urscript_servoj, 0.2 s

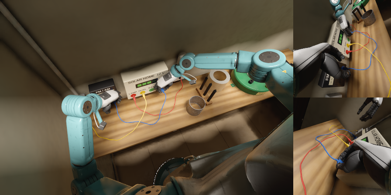R joints 87 11 -105 65 118 -41 -56, 525 41 120, 11 3 -99, -6 100 2, 11, tips 15 33 124, 20 58 126, 5 59 125. L joints 25 40 5 117 65 -96 -27, 448 307 225, 11 6 -99, -64 77 -2, 47, tips 15 -16 124, 21 -77 126, 4 -78 125. Torso joints 350. Base. Camera 118 229 821, 48 -11 -87, -27 -96 -3
servoj([1.5238, 0.1879, -1.8289, 1.1386, 2.0509, -0.7086, -0.9787]) # right
rq_move(227) # right
set_thumb([0.015, 0.033, 0.124]) # right
set_index([0.020, 0.058, 0.126]) # right
set_middle([0.005, 0.059, 0.125]) # right
servoj([0.4415, 0.6953, 0.0802, 2.0485, 1.1357, -1.6705, -0.4778]) # left
rq_move(131) # left
set_thumb([0.015, -0.016, 0.124]) # left
set_index([0.021, -0.077, 0.126]) # left
set_middle([0.004, -0.078, 0.125]) # left
set_torso([0.350])
set_base([0.000, 0.000, 0.0000])

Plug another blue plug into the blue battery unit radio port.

servoj([1.5053, 0.1810, -1.8010, 1.0950, 2.0652, -0.7345, -1.0409]) # right
rq_move(255) # right
set_thumb([0.020, 0.070, 0.105]) # right
set_index([0.019, 0.031, 0.112]) # right
set_middle([0.005, 0.045, 0.118]) # right
servoj([0.4438, 0.6945, 0.0774, 2.0459, 1.1343, -1.6702, -0.4780]) # left
set_thumb([0.015, -0.016, 0.125]) # left
set_base([0.000, 0.000, -0.0001])
